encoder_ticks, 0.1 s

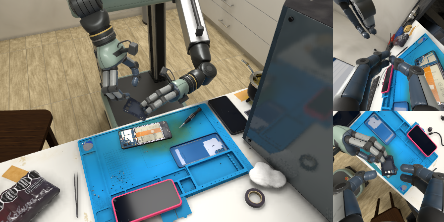R joints 11 93 158 17 -77 31, 700 -223 186, 34 23 -91, 71 -70 9, 46, tips 0 -32 130, 12 31 131, -12 31 131. L joints -12 67 227 104 -62 -87, 714 -185 126, 33 -94 1, -46 -17 -87, 0, tips 0 9 145, 12 -5 147, -12 -5 146. Torso joints 624. Camera 1240 -338 660, -65 26 -71, 38 93 0
2171,3111,158,2245,1177,2399,46,0,-32,130,12,31,131,-12,31,131,1911,2813,227,3229,1345,1058,0,0,9,145,12,-5,147,-12,-5,146,624

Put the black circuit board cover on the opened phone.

2146,3118,166,2185,1178,2564,46,0,-32,130,12,31,130,-12,31,131,1912,2813,227,3230,1343,1448,0,0,0,141,12,3,143,-12,2,143,624
